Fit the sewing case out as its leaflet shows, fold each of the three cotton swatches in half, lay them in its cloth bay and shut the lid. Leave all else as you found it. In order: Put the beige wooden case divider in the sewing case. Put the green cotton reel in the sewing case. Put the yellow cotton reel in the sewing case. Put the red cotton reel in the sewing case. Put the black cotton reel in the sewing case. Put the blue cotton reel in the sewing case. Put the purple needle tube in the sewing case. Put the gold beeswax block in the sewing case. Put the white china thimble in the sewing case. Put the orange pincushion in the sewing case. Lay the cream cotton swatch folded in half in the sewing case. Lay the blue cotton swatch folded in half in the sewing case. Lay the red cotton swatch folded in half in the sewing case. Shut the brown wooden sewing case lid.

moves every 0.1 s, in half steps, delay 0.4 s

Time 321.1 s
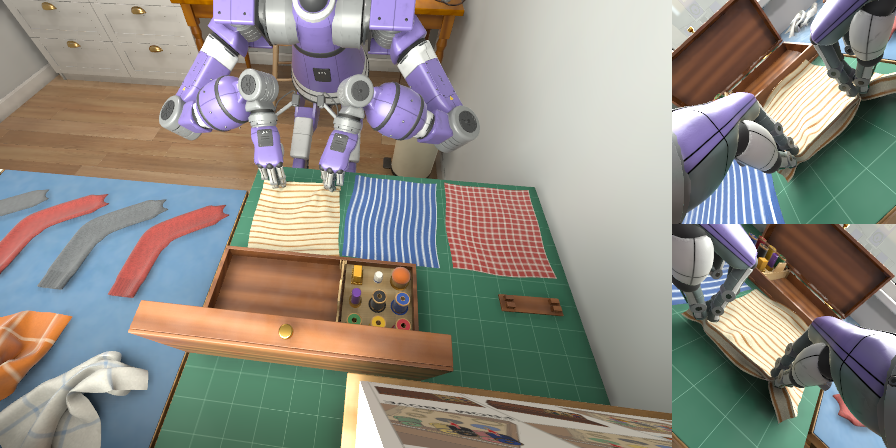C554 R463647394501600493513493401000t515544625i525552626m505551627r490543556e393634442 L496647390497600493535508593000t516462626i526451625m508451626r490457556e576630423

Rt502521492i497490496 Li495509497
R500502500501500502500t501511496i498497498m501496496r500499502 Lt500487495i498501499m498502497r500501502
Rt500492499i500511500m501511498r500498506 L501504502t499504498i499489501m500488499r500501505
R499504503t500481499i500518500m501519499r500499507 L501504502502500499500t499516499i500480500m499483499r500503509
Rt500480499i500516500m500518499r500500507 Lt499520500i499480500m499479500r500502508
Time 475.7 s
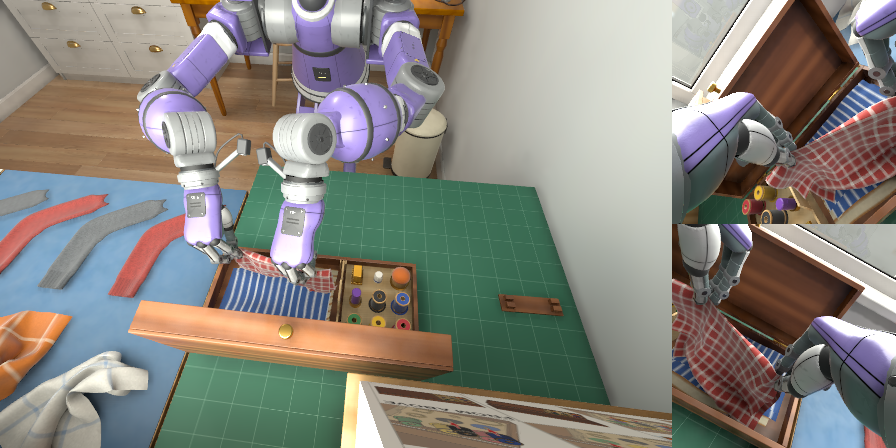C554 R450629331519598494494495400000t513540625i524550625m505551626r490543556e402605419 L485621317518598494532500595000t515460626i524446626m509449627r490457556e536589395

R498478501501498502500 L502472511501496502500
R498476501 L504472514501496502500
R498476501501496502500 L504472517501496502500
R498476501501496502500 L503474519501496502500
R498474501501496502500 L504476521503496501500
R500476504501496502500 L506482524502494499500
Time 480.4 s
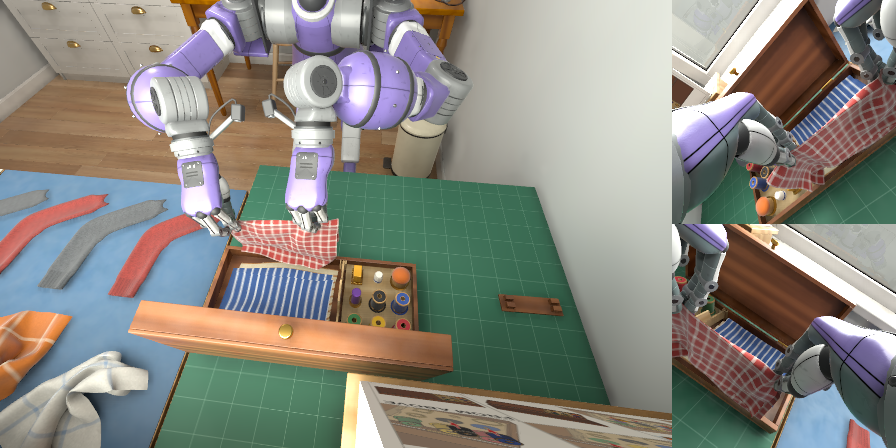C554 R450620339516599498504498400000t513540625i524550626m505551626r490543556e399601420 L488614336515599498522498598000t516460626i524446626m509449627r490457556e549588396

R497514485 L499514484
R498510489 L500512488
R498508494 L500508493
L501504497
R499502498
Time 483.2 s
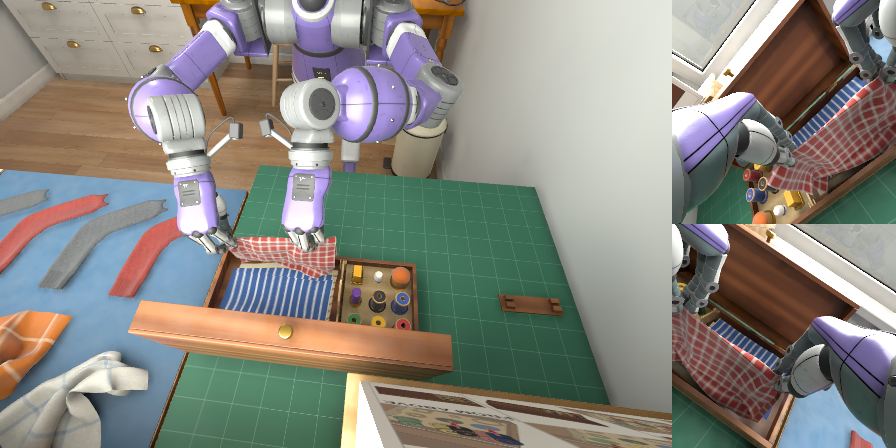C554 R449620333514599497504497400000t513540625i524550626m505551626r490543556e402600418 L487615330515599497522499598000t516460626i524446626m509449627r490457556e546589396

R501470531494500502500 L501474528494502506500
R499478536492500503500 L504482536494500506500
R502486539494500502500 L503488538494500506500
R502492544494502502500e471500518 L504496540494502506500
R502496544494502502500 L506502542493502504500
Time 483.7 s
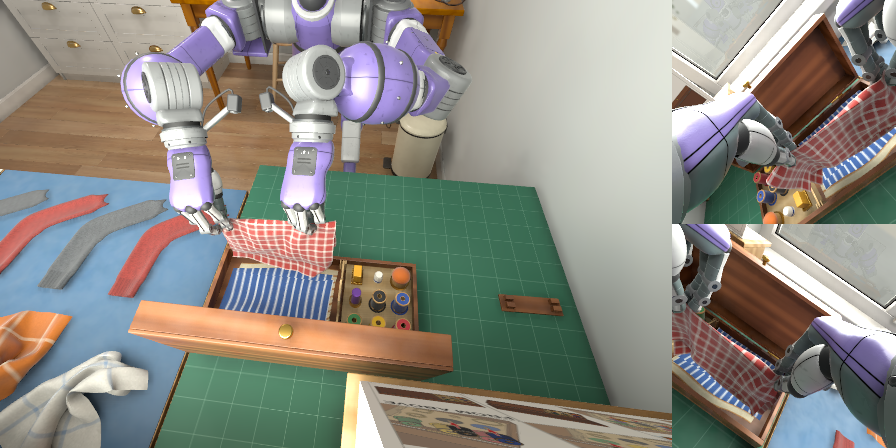C554 R449610337512599493504493400000t513540625i524550626m505551626r490543556e400596419 L487606334511599492523505597000t516460626i524446626m509449627r490457556e550585396

R502500544494500502500 L506506542495500503500
R503506541495500503500 L504510540497500502500
R503520534 L503520531498500501500
R502530522 L503530519e515512505
R500538507 L502538506e509512503
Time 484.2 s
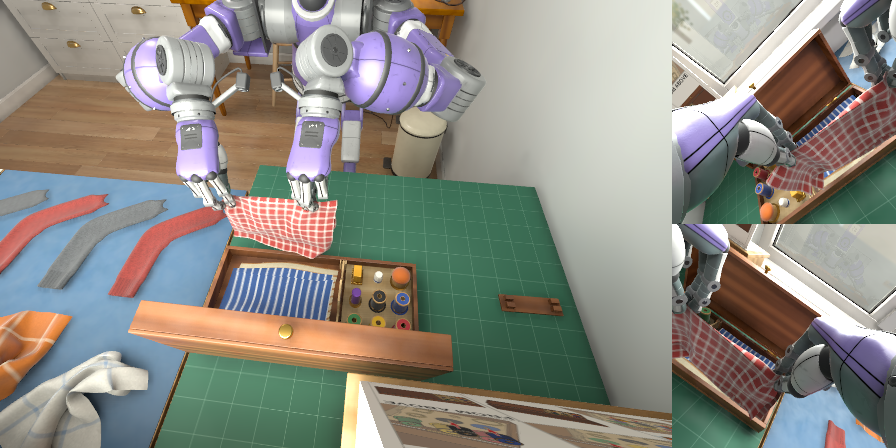C554 R450608348510599486503486401000t513540625i524550626m505551626r490543556e393597424 L488605344506599486523512597000t516460626i524446626m509449627r490457556e557588398

R498536494 L500534493
R497528481 L499530479503500501500
R498522471504498500500 L498522468504500500500
R496516464506498498500 L497518462504500500500
R495516463504500500500 L496516460504500500500
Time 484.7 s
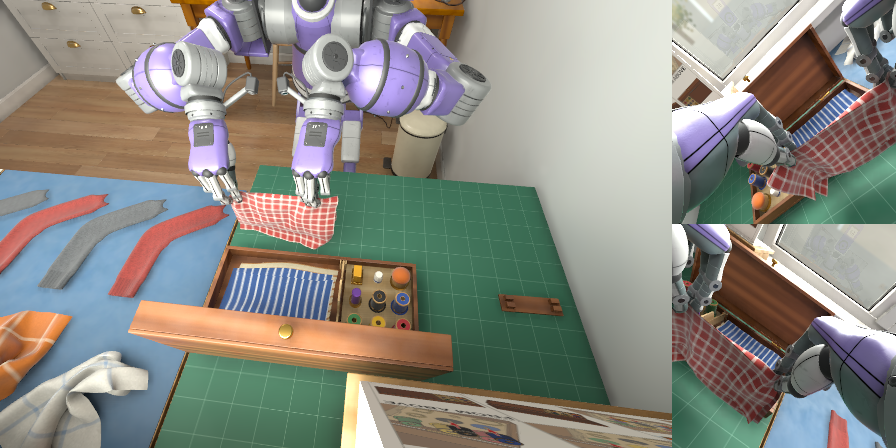C554 R450615352509598485503485401000t513540625i524550626m505551626r490543556e390602426 L489612348506599485523513596000t516460626i524446626m509449627r490457556e560592399

R495514463503500501500 L496514460503500498500
R495514463503500501500 L496514460
R495514463503500501500 L496514460502500499500
R495516463 L495516463503500501500
R495518467503500501500 L497518466503500501500
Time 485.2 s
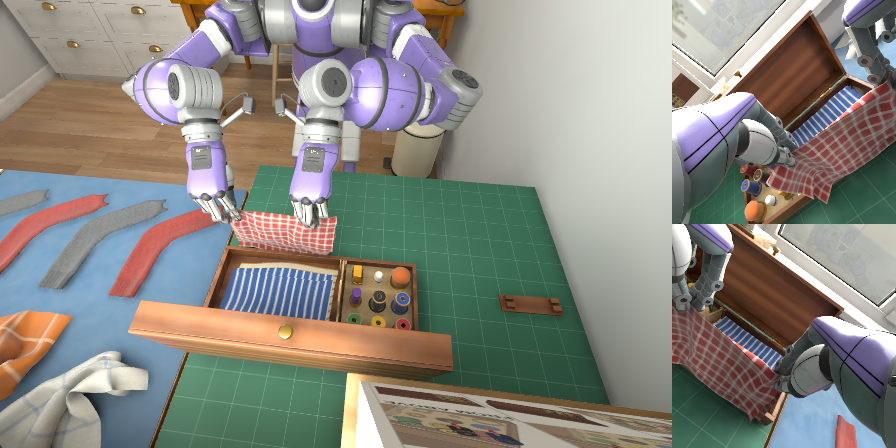C554 R449619344509599489503488401000t513540625i524550626m505551626r490543556e394603424 L488616339506599489523509597000t516460626i524446626m509449627r490457556e556593398

R496518472 L498518471502500499500
R496514479 L498514478502500499500
R496512486500500500500 L499510484
L499506491
R501504497
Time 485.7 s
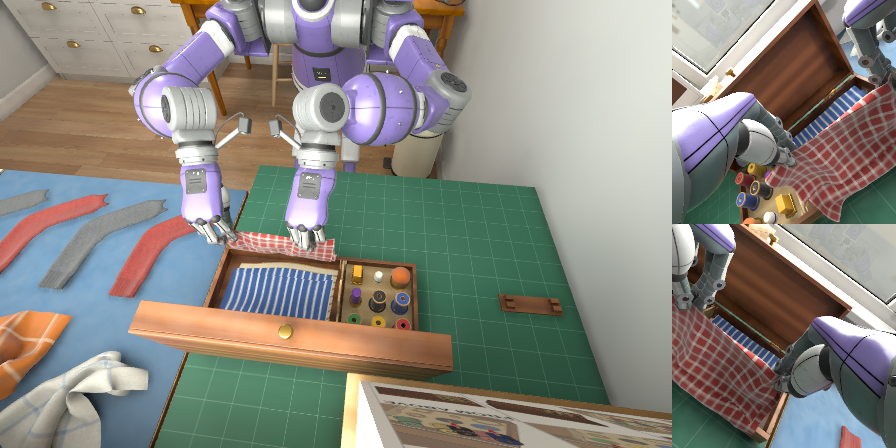C554 R448623335509599491503491400000t513540625i524550626m505551626r490543556e399603420 L487620330507599492523507597000t516460626i524446626m509449627r490457556e550594397

hold
hold
R498504497 L501504494
R498506494502500499500 L500506488
R499510491502502499500e502496499 L498510482500502500500
R500512488 L499512479
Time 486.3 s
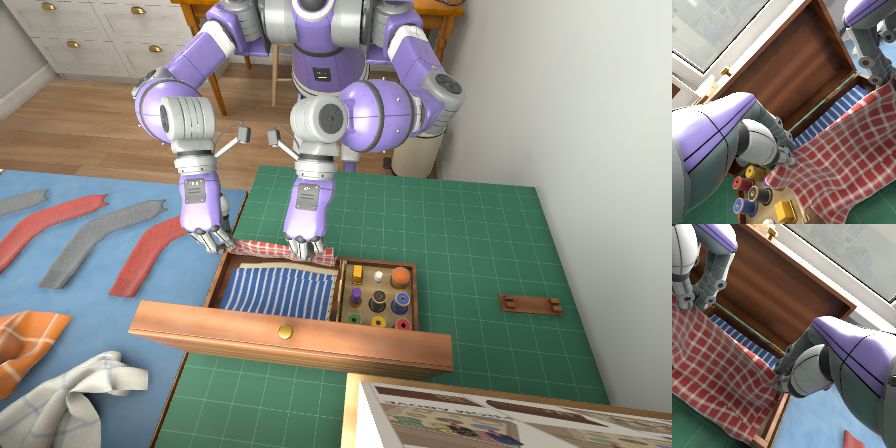C554 R448624334509599491503491400000t513540625i524550626m505551626r490543556e400603420 L486621328507599492523506597000t516460626i524446626m509449627r490457556e549594397

R499512487500502500500 L498514478500504500500
R499512487501504502500 L498514478
R498512489 L498514478500504500500
R500510488500504500500 L498514478
R500512488 L498514478500504500500
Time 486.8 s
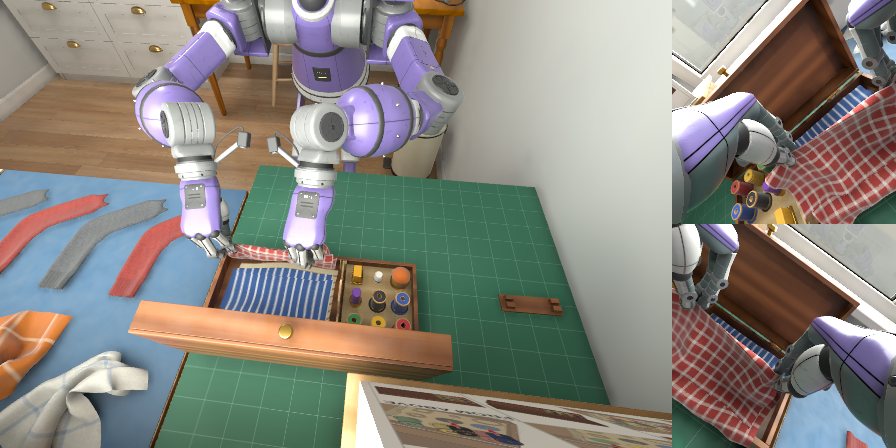C554 R448626332509599492502492400000t513540625i524550626m505551626r490543556e402603419 L486623324507599492524506597000t516460626i524446626m509449627r490457556e546594396

R499512487500504500500 L498514478
R499510487 L498512478500504500500
R498508489 L497510481
R500506493500502500500 L499508487501502502500
R498506494 L499506491
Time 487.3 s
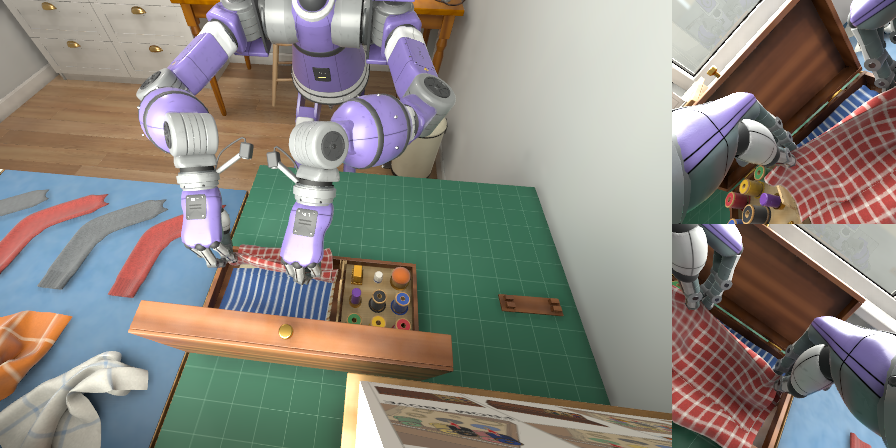C554 R448629328509599492499492400000t513540625i524550626m505551626r490543556e404603418 L485627318507599492527506596000t516460626i524446626m509449627r490457556e542595396

R498502497499502503500 L500504493498502501500
hold
R500500500500500500500
hold
hold
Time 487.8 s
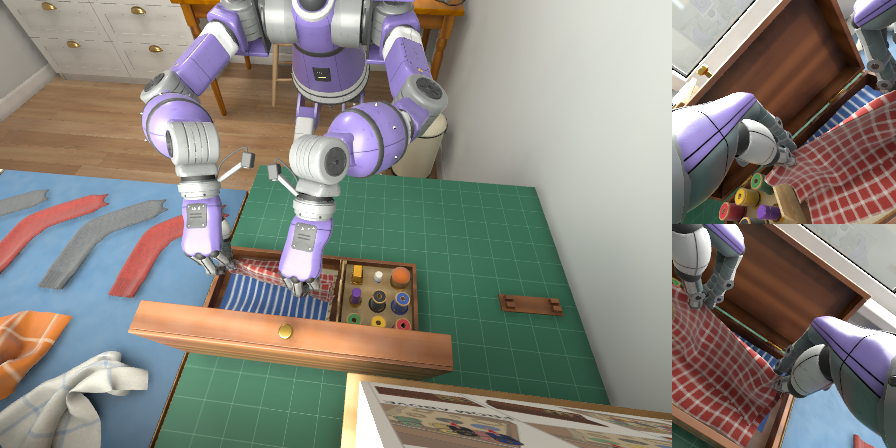C554 R448631326508599492497493400000t513540625i524550626m505551626r490543556e406603417 L484629314506600493529505596000t516460626i524446626m509449627r490457556e539595396

R499498503 L502496503502498499500
R500496507501498497500 L503488508e502486496
R499492510 L501482513502498496500
R499492510501498497500 L502480518501498494500
R499492510501498494500 L502482522501496494500
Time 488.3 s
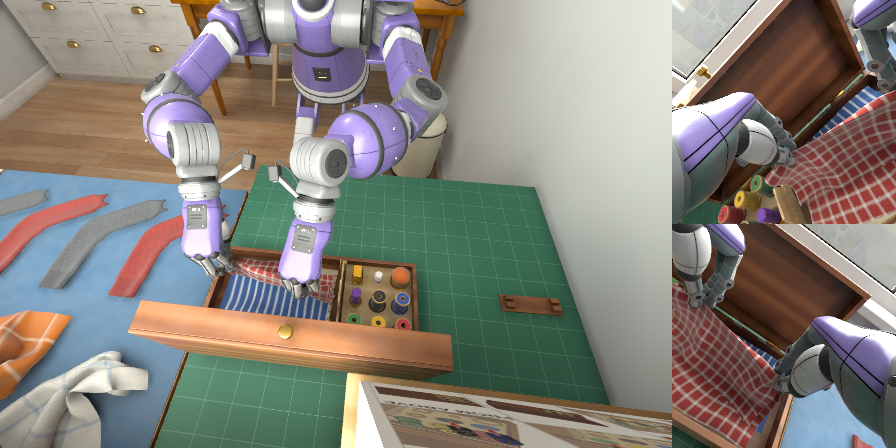C554 R448631326507599492497492400000t513540625i524550626m505551626r490543556e406603417 L484629314506600492529506595000t516460626i524446626m509449627r490457556e539595396

R500494512501496494500 L504486524501496494500
R499496513502496496500 L505490526501498494500
R499498513502496496500 L504492528501498494500
R500498512 L504496528502496496500
R500500512501496497500 L504500528502496496500
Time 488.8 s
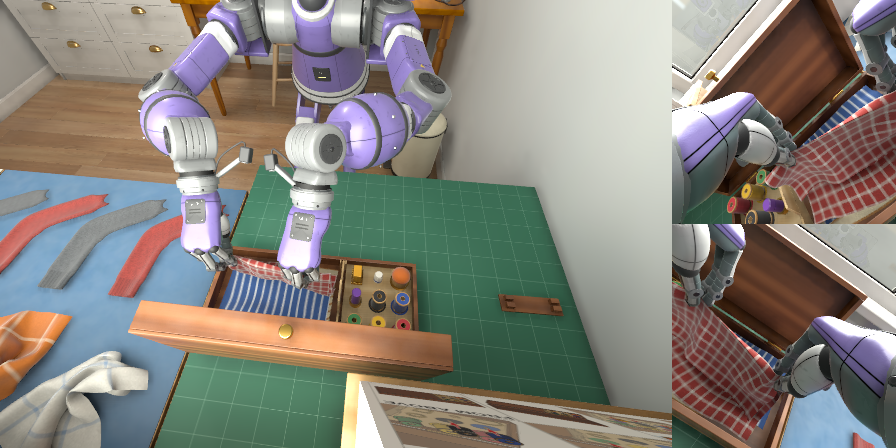C554 R448629328511599493498493400000t513540625i524550626m505551626r490543556e404603418 L485625319509599494527504596000t516460626i524446626m509449627r490457556e542592395

R503502512502496496500 L506502527502496496500
R502502511 L504502528
R499504510502498499500 L503502527502498499500
R501504509502496499500 L504504524502498499500
R503504508 L502504518
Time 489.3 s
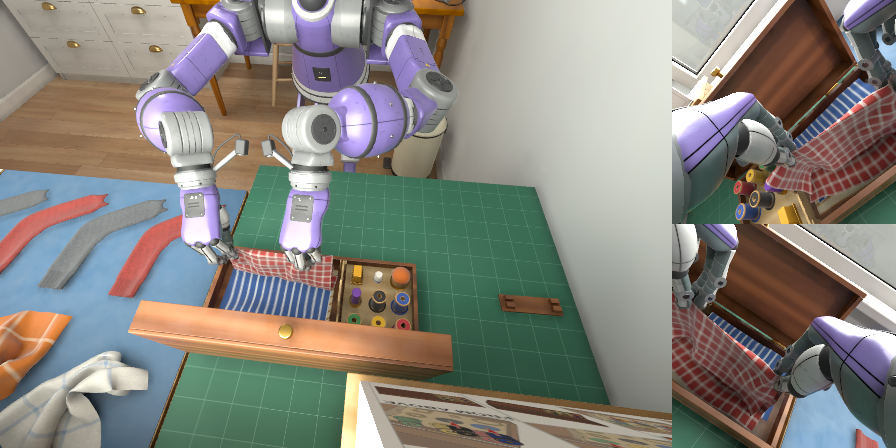C554 R448629332514599494501494400000t513540625i524550626m505551626r490543556e401604419 L486623326514599495524502597000t516460626i524446626m509449627r490457556e545593396

R500502504 L503504512502498499500
R499500503 L502502506
hold
hold
hold
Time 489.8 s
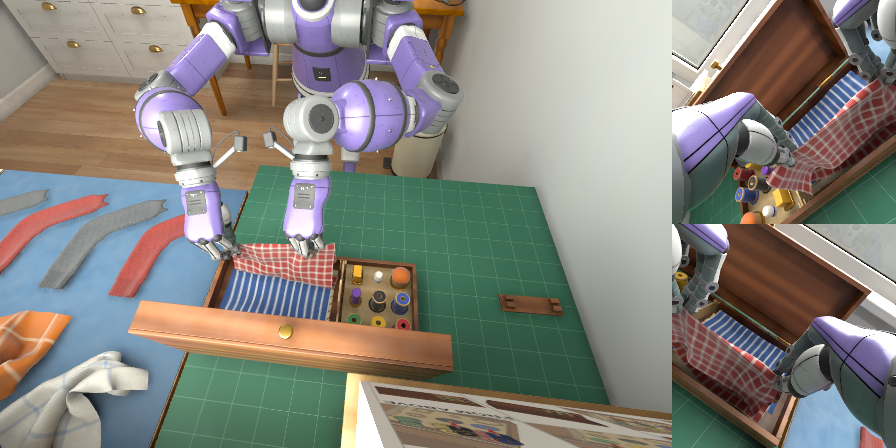C554 R449630334515599496503496400000t513540625i524550626m505551626r490543556e400605420 L487624332515599496522501597000t516460626i524446626m509449627r490457556e548594396

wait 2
L501500502
R500500504 L502500506
R501498509 L502502511498502501500e513496501
R501498513498500501500 L503502515
R500498514 L504504517499502503500
R500500514499502503500 L503504515
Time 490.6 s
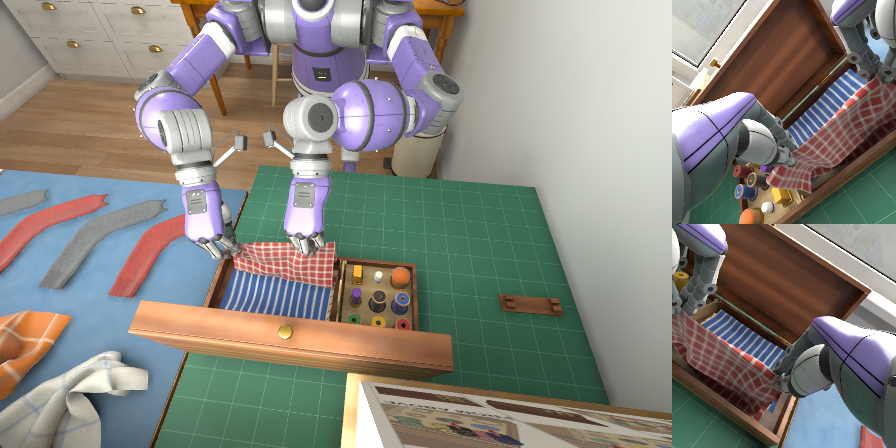C554 R449630334515599496503496400000t513540625i524550626m505551626r490543556e400605421 L487624333515599496522500598000t516460626i524446626m509449627r490457556e548594397

R501500509 L501504509499500503500
R500502504499500503500 L501504502499500503500
R499506498498500501500 L500506496499502503500
R497510492498500501500 L500510488
R498512489 L498514482498500501500
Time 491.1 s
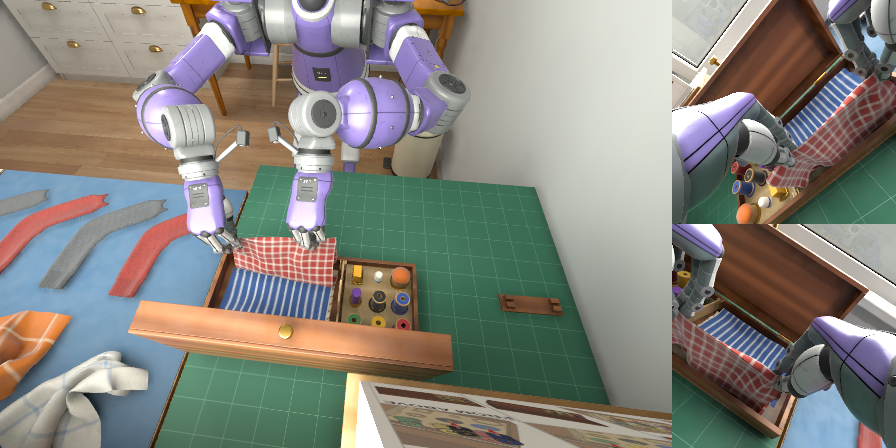C554 R449629338514599495503495400000t513540625i524550626m505551626r490543556e398606422 L487625336513599495523502597000t516460626i524446626m509449627r490457556e552595397

R498514489499502503500 L498518478498500504500
R500516488 L498518475
R499518487498502501500 L497520473498502501500
R499518487498500501500 L498520475498502501500
R499518487497500502500 L496522476
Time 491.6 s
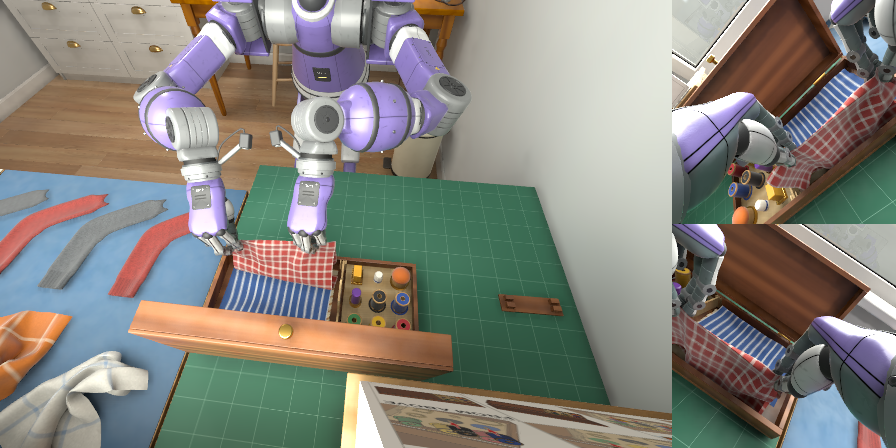C554 R449631336513599494503494400000t513540625i524550626m505551626r490543556e399607422 L487627334511599494524503597000t516460626i524446626m509449627r490457556e551596397

R499518487 L498520478498502504500
R498516489499502503500e503498498 L498516482
R499510491 L500510486
R500504496498500501500 L500506493498500501500
hold
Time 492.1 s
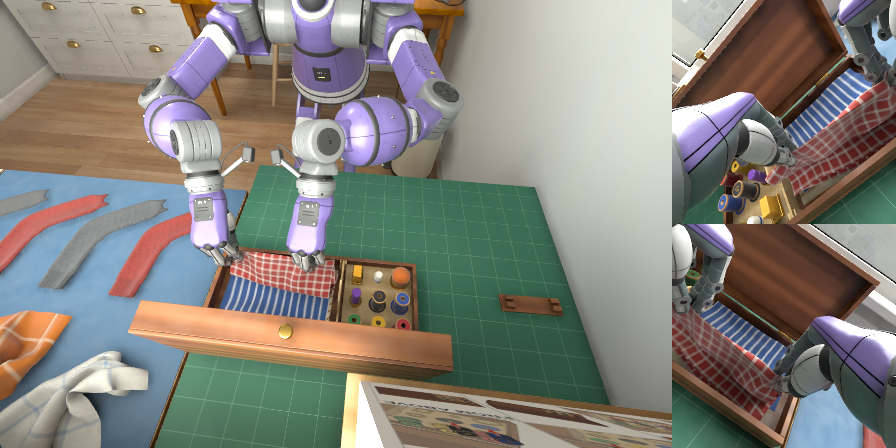C554 R448636333511599493501492400000t513540625i524550626m505551626r490543556e401609421 L486633327510599493524504597000t516460626i524446626m509449627r490457556e548599397

hold
hold
hold
R498502497 L498504494
R498506494 L497508488498502501500
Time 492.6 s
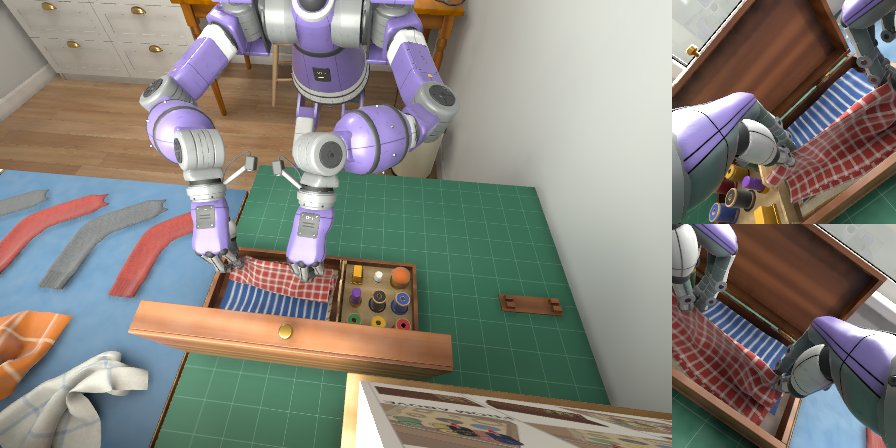C554 R448638331509599492501492400000t513540625i524550626m505551626r490543556e401608421 L486635325508599492525506597000t516460626i524446626m509449627r490457556e548600397

R498512489498502501500 L496514479498504501500
R499516487 L496518476498504504500
R497518485497502502500 L495520474498504504500
R499516487497502502500 L495520474497504502500
R499516487 L495518474
R499516487498504501500 L497518473497502502500
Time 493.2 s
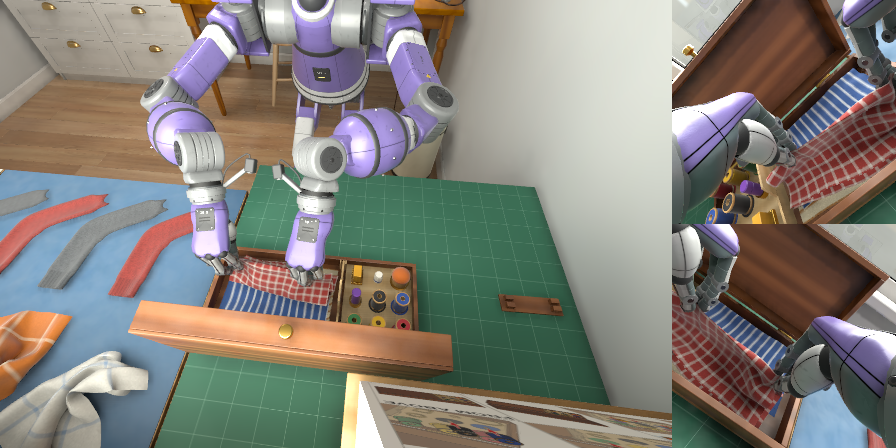C554 R448640330509599491500491400000t513540625i524550626m505551626r490543556e403609420 L485637322507599491527507596000t516460626i524446626m509449627r490457556e546601397

R499516487497504502500 L498516475497504502500
R500512488497504502500 L499514479497504502500
R499510491 L499512484
R498508494497502499500 L500508488498502501500
L500504493
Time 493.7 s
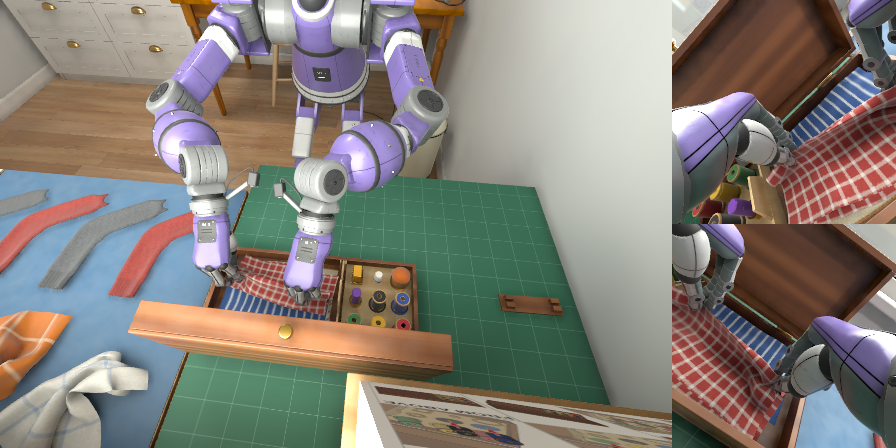C554 R448644326507599489498489401000t513540625i524550626m505551626r490543556e405610419 L484642315505599489529509595000t516460626i524446626m509449627r490457556e541602397

R499500498
hold
hold
R498504497499500503500 L501504497499500503500
R497508492 L500510493498500504500
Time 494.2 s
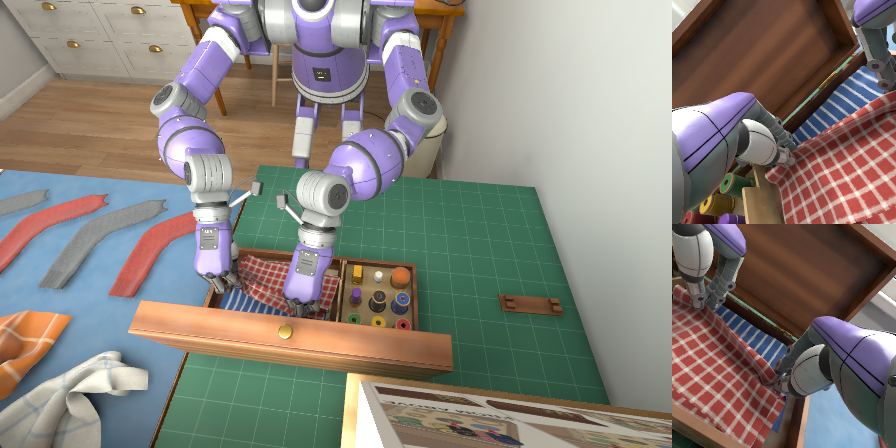C554 R448646324507599487496487401000t513540625i524550626m505551626r490543556e407611419 L484644311504599488531511594000t516460626i524446626m509449627r490457556e539603397

R498510489498500501500 L502512492
R501510490497500502500 L500510493497500502500
L501506494
hold
hold
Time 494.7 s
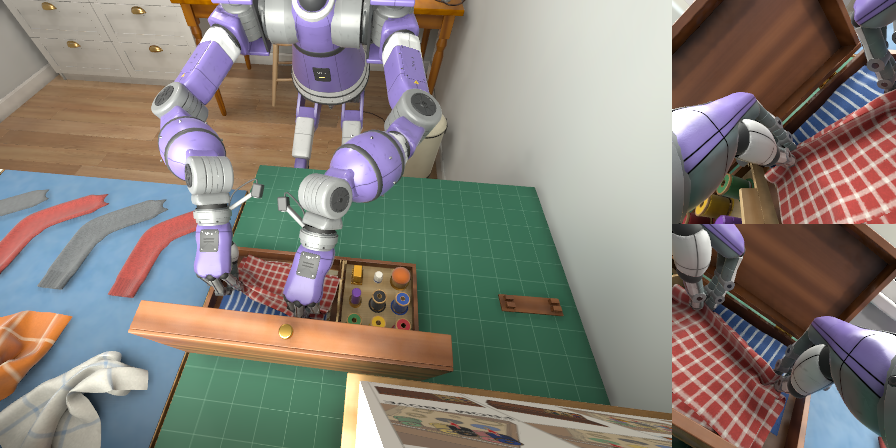C554 R447647322506599486496487401000t513540625i524550626m505551626r490543556e408611418 L484646310502599487531512594000t516460626i524446626m509449627r490457556e539604397

hold
Rt503518493i498492497m500491495r500500501 Lt501477492i498508497m497511494r500500501
Rt502507497i499502500m501500498r500499504 Lt500491496i499500498m498501496r500501504
Rt502493499i499507499m501511499r500497507 Lt499506498i499492499m499490498r500502508
Rt501489500i501514500m501514499r500499506 Lt499512499i499489500m498486499r500501507
R500500500t501486500i500517500m500514499r500499506 Lt499515498i499490500m498487499r500501506
Rt500492500i500510500m500507500r500500504 Lt500509500i500495501m499493500
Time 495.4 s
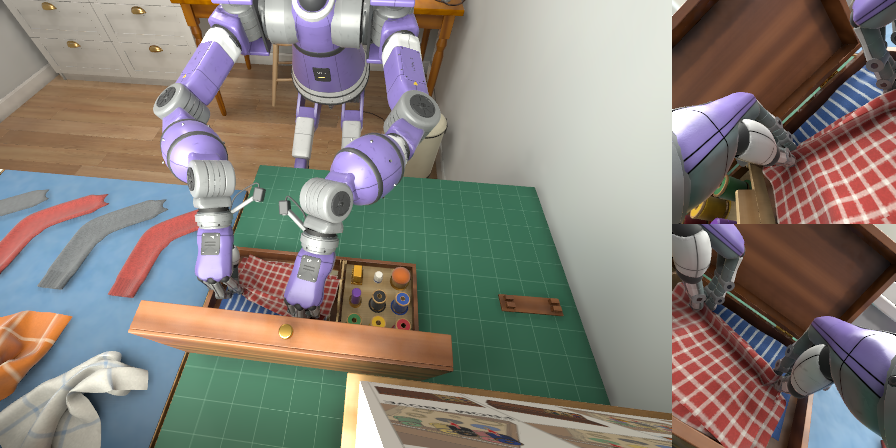C554 R447648322505599485496485401000t514540625i524550626m505552626r490543557e408612418 L484646310501599486531513594000t516460626i524445626m509448627r490457557e539604397

Rt500497500i499503500m500501500 Lm499498500r500501502
Rm500499501 Lm500501500
Ri500499500 Lm500501500
Rt500501500
hold
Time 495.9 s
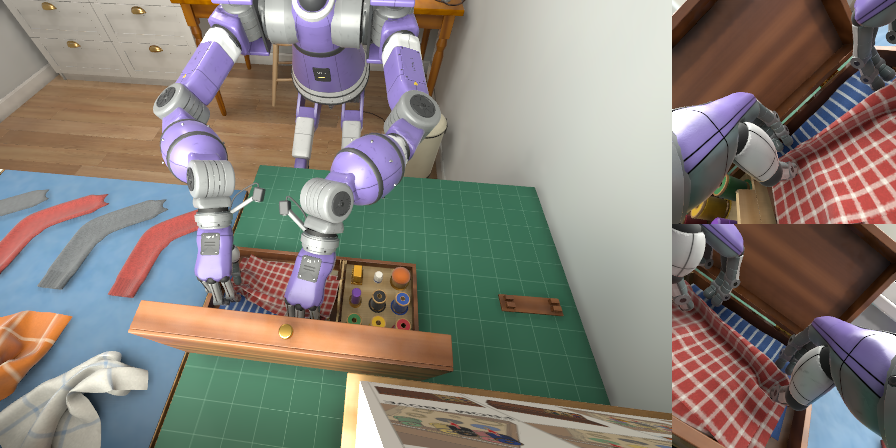C554 R447648322505599485496485401023t515528624i524566625m506566625r490541566e408612418 L484646310501599486531513594023t515472624i523434626m506434625r490460566e539604397

hold
R500500496 L499500498
R498500489498498501500 L499498498498498504500
R499500484497498502500 L500498496496498505500
R499498479495498503500 L502500496496498505500
R500498478495498503500 L501500497497498502500
R499498477495498503500 L500498496495498503500
R498496478495498503500 L498496497495498503500
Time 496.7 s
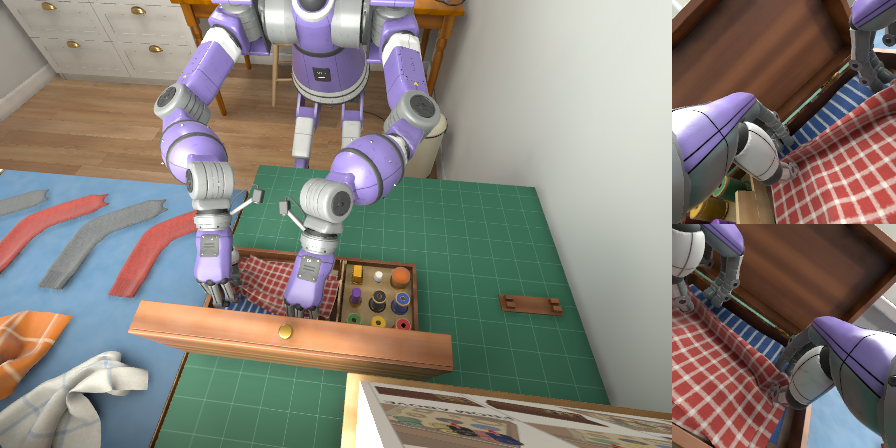C554 R447648320504599484497484401022t515528624i524565625m506566626r490541566e409611418 L483646309499599484530515594023t515472625i523434626m506435625r490460566e540605397

R499492479494498502500 L501496497496498505500e509496499
R499486484497498502500 L499490498498498504500
R499480491498496504500 L501482497498496504500
R501470497 L503470501499496503500
R501458502501498502500 L503460505501496502500
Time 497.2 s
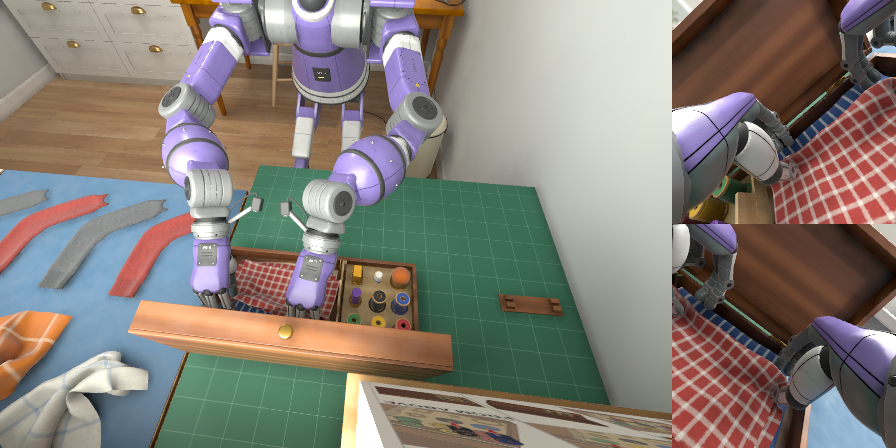C554 R447647314502598480500480402022t515528624i524565625m506566626r490541566e413610415 L483646308497598480528520594023t515472625i523434626m506435625r490460566e541605397

R502452511504498502500 L504456514504498500500
R501454521507500500500e484472498 L505458523509498499500
R503458527509500499500 L507460529511498498500
R503458531510500501500 L506462532509498496500
R505462530512500500500 L506464532509500496500
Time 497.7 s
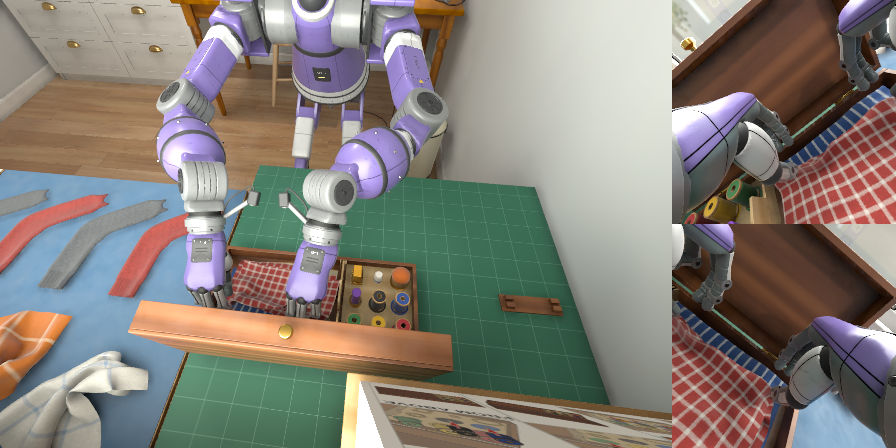C554 R447638314500598480503480402022t515528624i524565625m506566626r490541566e413606414 L484637309495598481524520595023t515472625i523434626m506435625r490460566e543602397

R502466529512500500500 L505468530511500498500
R502472525510500501500 L505472523509500499500
R503478519507500500500 L504482517509500499500
R503488512507500500500 L502488511
hold
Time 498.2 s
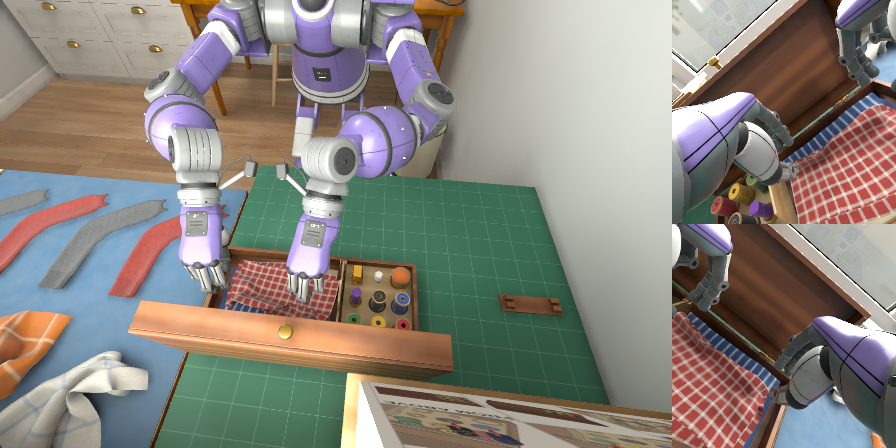C554 R448628322500599489502489401022t515528624i524565625m506566626r490541566e409600414 L486628317498599489524511597023t515472625i523434626m506435625r490460566e547597397

hold
R500500500 L500500500
hold
R502510499497498499500t500504500i500495500m500494500 L496510500500504500500t500495500i500506500m500505500
R508528497497494499500 L490530499497508499500
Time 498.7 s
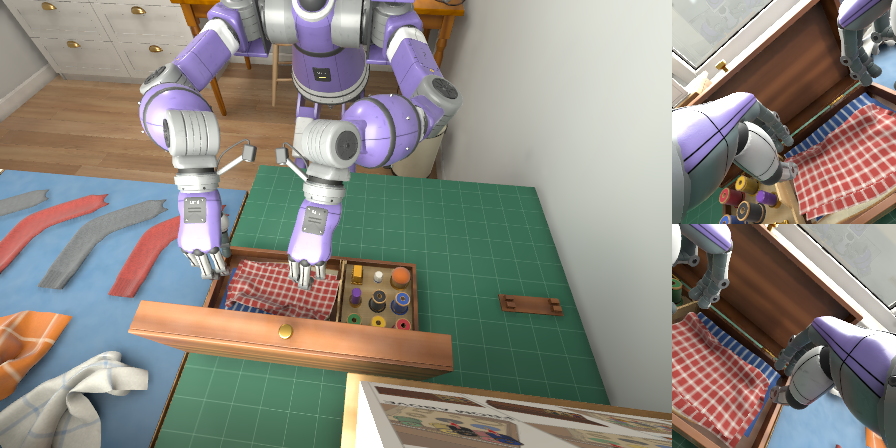C554 R448625325500600493502493400022t515528624i524565625m506566626r490541566e409598414 L486625320498600493524507597023t515472625i523434626m506435625r490460566e548596397

R509544496497490499500t500504500i500495500m500494500 L486546497497510499500t500495500i500506500m500505500
R508550495497490499500t500504500i500496500 L490550495498510501500t500499500i500502500m500501500e500520504
R506548494496494500500t500502499i500499499m500498499 L492548491497508502500t500494498i500504499m500503499r500500499e500520504
R505550492494498499500t501508498i499496499m500495498r500500498 L495550489494504502500t500498500i500501500m500502500r500500501e500524504
R501548487494498499500t499500500i500499500m500499500r500500501 L497548488494502502500t500495499i500503499m500502499r500500499
R496546483493500500500t500505499i500497500m500497499r500500499 L497546485495500503500t501491497i499505498m500504498r500500498
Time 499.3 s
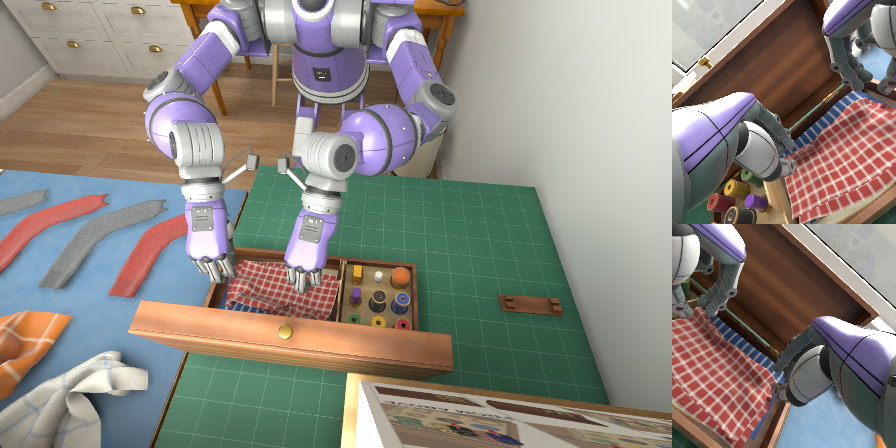C554 R450633324501600491508491401011t515533624i524560625m506559626r490541566e409603415 L484633319498600492530509595012t515467625i524441626m506440625r490460566e547600397

R496536483t501510497i499495498m500496498r500500497 L498538482495500503500t500501501i500499500m500500501r499500500
R499520484496500500500t500499501i500501501m500502501r500500501 L498522482494500502500t500503501m500499501r500500501
R498510482494500499500 L498510482
R497512481494500499500 L497510481496500500500
R496512476494500499500 L496512476494500502500
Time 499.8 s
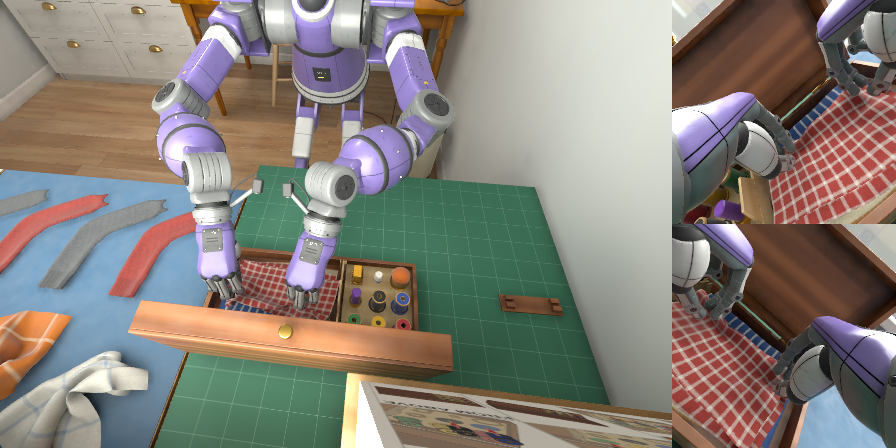C554 R450644320501599487509487401000t516540623i523555624m506555624r490541564e411609416 L483645316495599487531514594000t516459622i523445624m506444624r490460565e546606398

R496512476493500500500 L499514477492500503500
R496510479493500500500t500499500 L499514479
R497510485 L497512485497500502500
R499506491497500499500 L499506491497500502500
L501506497
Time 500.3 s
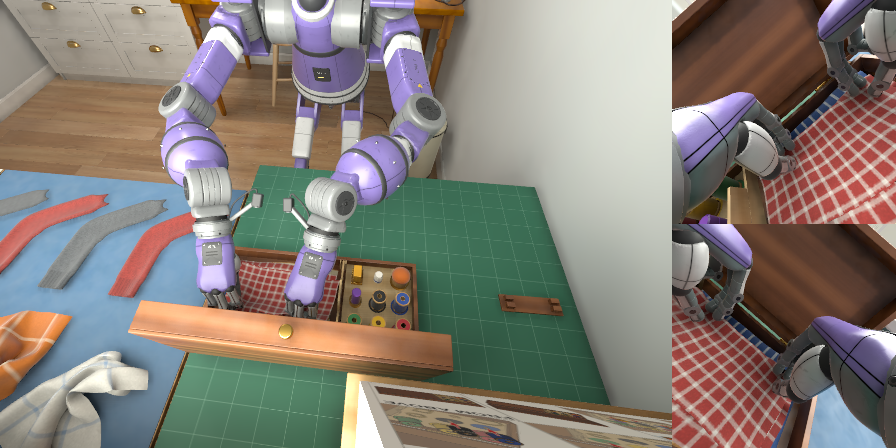C554 R449647314502598482509482402007t515536624i523558626m506558626r490540566e414610415 L482648310494598482531519593008t515464624i524442625m506442625r490460566e542607398

R500494500 L500494500
R500480500 L498482501
R500466504 L500464504
R500454512e482476498 L503452512502498499500
R500448519506502501500 L506448517503498498500
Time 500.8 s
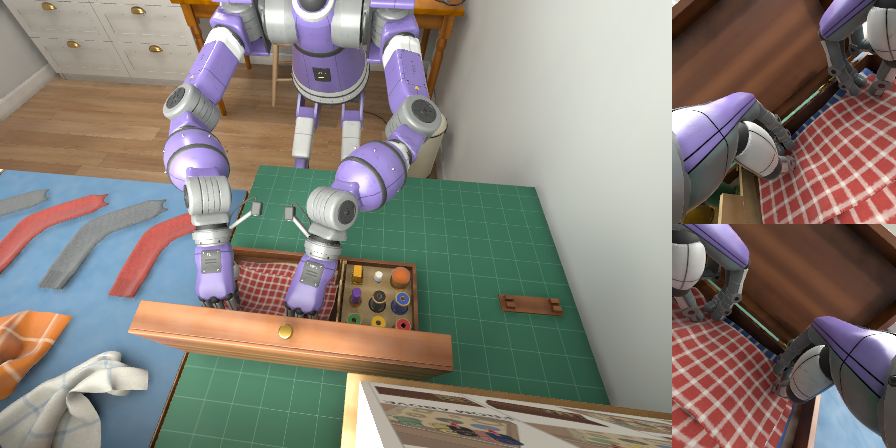C554 R449648312502598480509480403008t515535624i523558626m506558626r490540566e415610415 L482649308493598480531521593008t515464624i524442625m506442625r490460566e541608398

R499448524508504502500 L508448523508496497500
R499452527510506501500 L510450530511496498500
R499452527512506500500 L510450530511496498500e519468497
R499454527512506500500 L510452530509496496500
R497458525510504501500 L509456525509494496500
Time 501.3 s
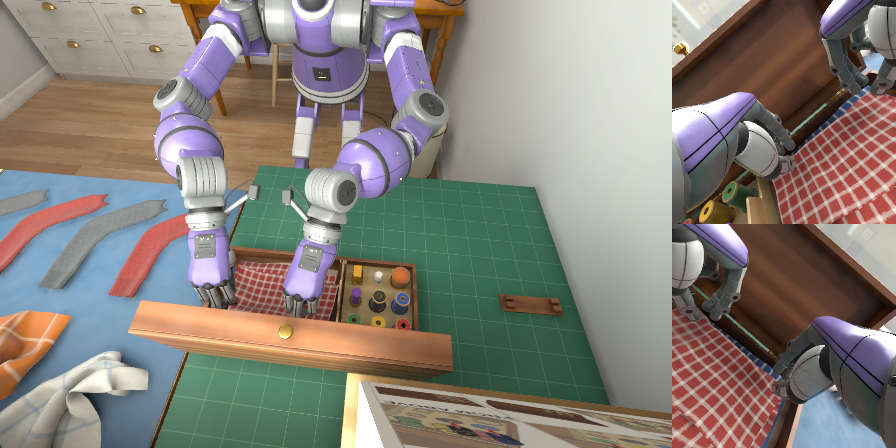C554 R449637316501598482508482402008t515535624i523558626m506558626r490540566e412604415 L483638311495598483530518594008t515464624i524442625m506442625r490460566e544603397

R498466523510504501500 L509464521509496496500
R499474517 L505474516508496497500
R500484512504502500500 L505482511506498498500
hold
hold
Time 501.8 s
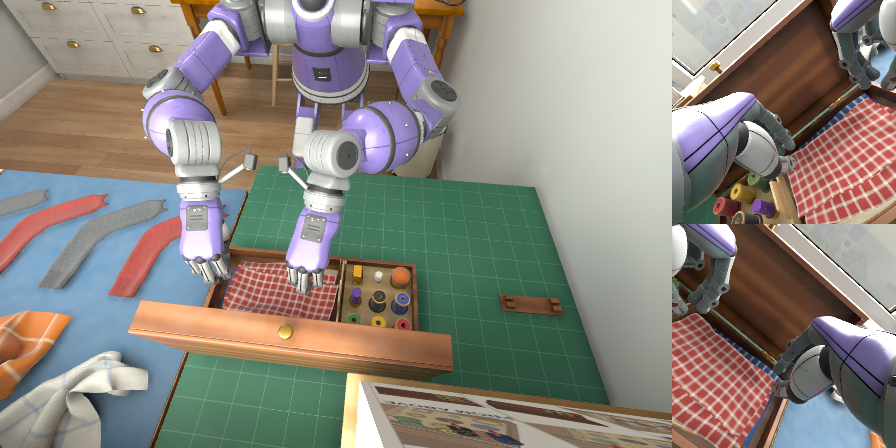C554 R448626323500600491503491400008t515535624i523558626m506558626r490540566e409599414 L485626319498600491526510596008t515464624i524442625m506442625r490460566e548596397

hold
hold
R502514499500498500500 L497514499500502500500
R503528501500496500500 L496530500500504500500
R506546501501494502500 L494546502500506500500
R507556503500494500500 L494556502500506500500
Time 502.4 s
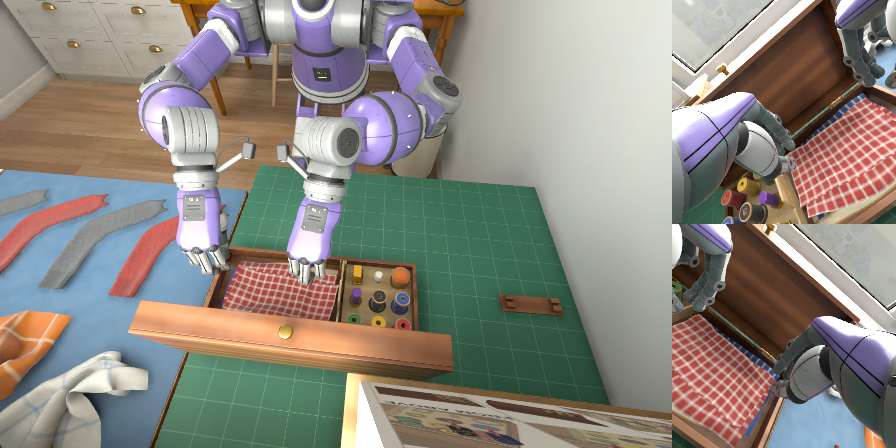C554 R448624325500600493502493400008t515535624i523558626m506558626r490540566e409598414 L486624320498600493525507596008t515464624i524442625m506442625r490460566e548595396

R508560505500494500500 L491562501500506500500
R506562506500494500500 L491562501
R506562506 L492560503498504501500
R506560506500498500500e497524509 L492560503e500524504
R505546504 L495548503500502500500
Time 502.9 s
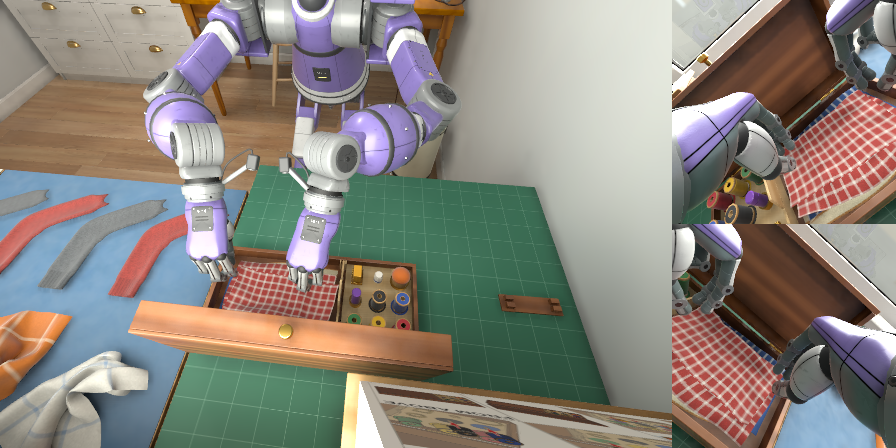C554 R449634325500600493506493400008t515535624i523558626m506558626r490540566e409604416 L485634320498600493529507595008t515464624i524442625m506442625r490460566e548601397

R502532503 L497532502
R502520503 L498520501
R501514502 L500514500
R500508500 L500508500
R499506503 L501508502
